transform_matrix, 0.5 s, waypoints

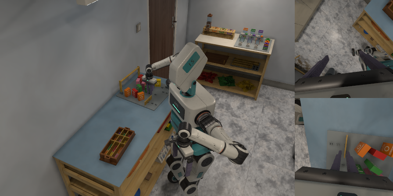R 94 -595 111, 0 0 -100, 55 -84 0, 19. L 329 401 376, 0 0 -100, 0 -100 0, 128. Base. Camera 797 1120 1481, -29 -74 -61, -92 38 -2
right matrix: 0.838 0.545 0.001 0.094 0.545 -0.838 0.001 -0.595 0.002 0.000 -1.000 0.111; gripper: 0.019
left matrix: 1.000 0.001 0.002 0.329 0.001 -1.000 -0.003 0.401 0.002 0.003 -1.000 0.376; gripper: 0.128
base: 0.000 0.000 0.000

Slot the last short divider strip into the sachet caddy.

right matrix: 0.838 0.545 0.003 0.093 0.545 -0.838 0.001 -0.595 0.003 0.001 -1.000 0.111
left matrix: 1.000 0.001 0.000 0.330 0.001 -1.000 -0.001 0.399 0.000 0.001 -1.000 0.376
base: 0.000 0.000 0.030
